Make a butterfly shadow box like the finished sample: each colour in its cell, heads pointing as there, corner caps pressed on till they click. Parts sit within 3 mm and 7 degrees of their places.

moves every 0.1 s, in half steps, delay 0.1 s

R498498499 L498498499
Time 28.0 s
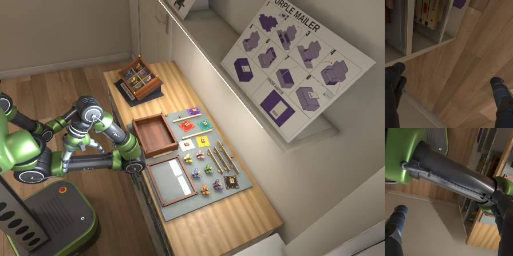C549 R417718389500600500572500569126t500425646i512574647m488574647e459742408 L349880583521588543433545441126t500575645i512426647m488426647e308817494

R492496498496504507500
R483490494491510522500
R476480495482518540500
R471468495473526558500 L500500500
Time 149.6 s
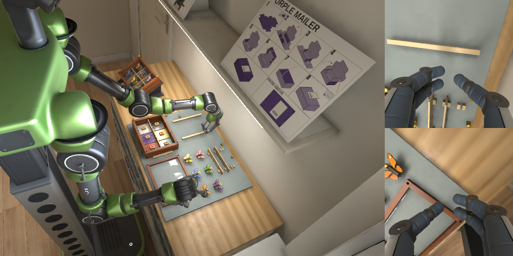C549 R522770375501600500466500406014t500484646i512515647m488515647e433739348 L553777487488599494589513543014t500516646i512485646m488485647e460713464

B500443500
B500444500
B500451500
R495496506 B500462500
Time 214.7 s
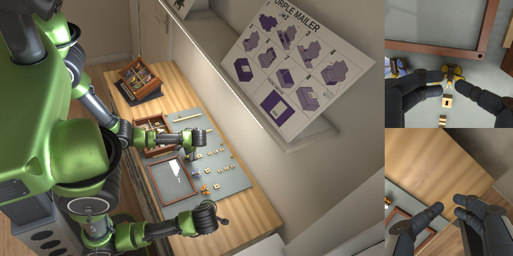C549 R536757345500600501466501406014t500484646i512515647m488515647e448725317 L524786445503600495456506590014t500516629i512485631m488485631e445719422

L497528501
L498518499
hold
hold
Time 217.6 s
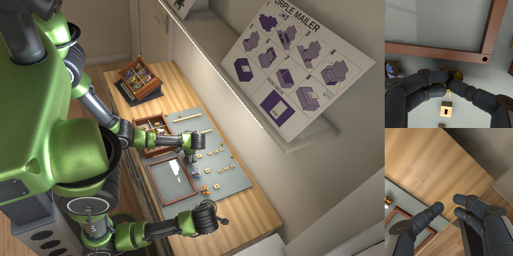C549 R536757345500600501466501406014t500484646i512515647m488515647e448725317 L524790445504600495457506590001t500509628i512491630m488490630e445719422

L498488499t500497499i500503499m500503499
hold
hold
hold
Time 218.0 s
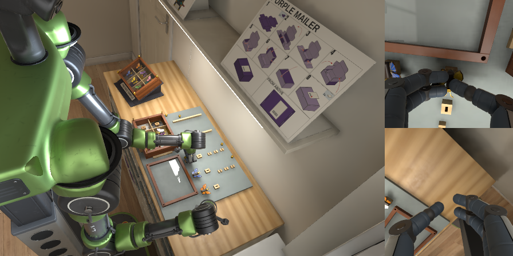C549 R536757345500600501466501406014t500484646i512515647m488515647e448725317 L524789445503600495457506590001t500509629i512491631m488491631e445719422

L498490499t500496498
L497478501
L494458504
L485442508
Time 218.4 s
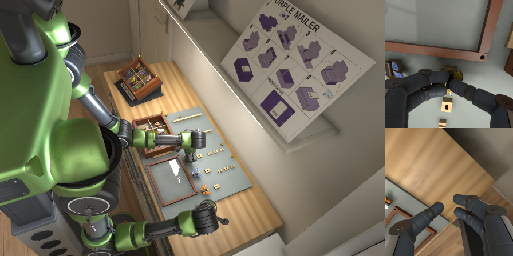C549 R536757345500600501466501406014t500484646i512515647m488515647e448725317 L524787445503600495457506590001t500509629i512491631m488491631e444719422

L463430520
L438426534
L416436547
L401450555
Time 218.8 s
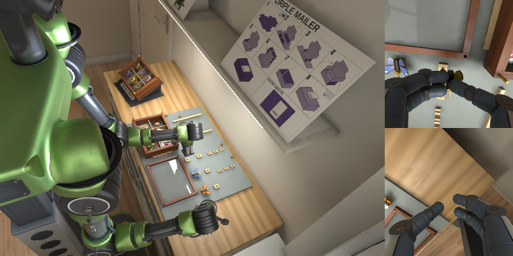C549 R536757345500600501466501406014t500484646i512515647m488515647e448725317 L518776449504600495457506590001t500509629i512491631m488491631e439721422

L391466561
L387478564501502503500
L387488564
L387498564
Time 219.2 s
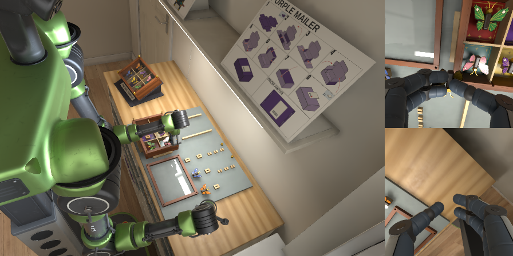C549 R536757345500600501466501406014t500484646i512515647m488515647e448725317 L500770459503600495457506590001t500509629i512491631m488491631e425724422

L387506564
L387512564
L389518560
L395526557
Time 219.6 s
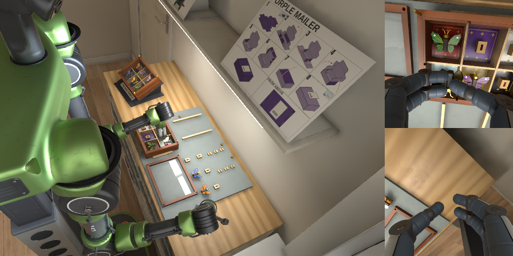C549 R536757345500600501466501406014t500484646i512515647m488515647e448725317 L481771470503600495457506590001t500509629i512491631m488491631e412725419

L417532545502502501500
L441532533
L467524517
hold
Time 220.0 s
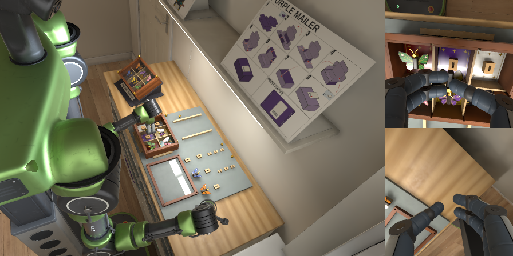C549 R536757345500600501466501406014t500484646i512515647m488515647e448725317 L468776478503600495458506591001t500509629i512491631m488491631e404725414

hold
hold
hold
L499514497503498504500
L500530496
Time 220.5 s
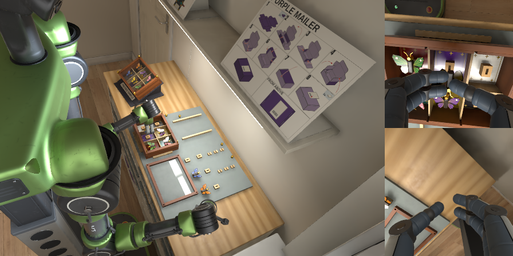C549 R536757345500600501466501406014t500484646i512515647m488515647e448725317 L467777478502600496458505591001t500509629i512491631m488491631e403725413

L502540496
L499540497502500501500
L498532499
L498524499
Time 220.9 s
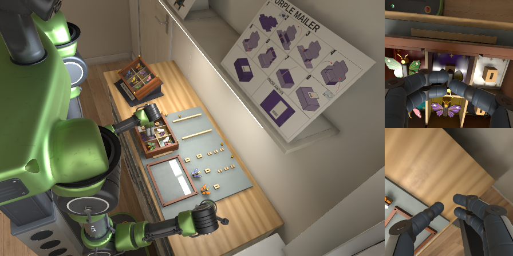C549 R536757345500600501466501406014t500484646i512515647m488515647e448725317 L467783478501600497457503590001t500509629i512491631m488491631e404725414

L498514499
L498506499
hold
hold
